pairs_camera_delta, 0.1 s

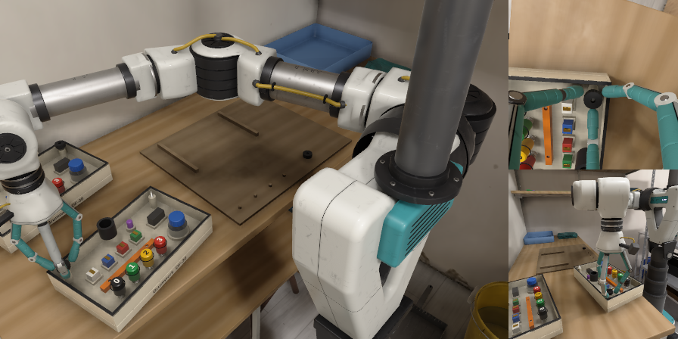R -351 175 792, 0 77 64, -53 -55 65, 28, tips 0 -21 199, 17 10 199, -18 10 200. Base. Camera 711, 0 -77 -64

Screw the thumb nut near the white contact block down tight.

position x=+0 y=+0 z=+0 rotation rx=+0.0 ry=-0.2 rz=-0.2 grip=-1 thumb thumb_x=+0 thumb_y=+1 thumb_z=+0 index index_x=+0 index_y=+0 index_z=+0 middle middle_x=+1 middle_y=+0 middle_z=+0
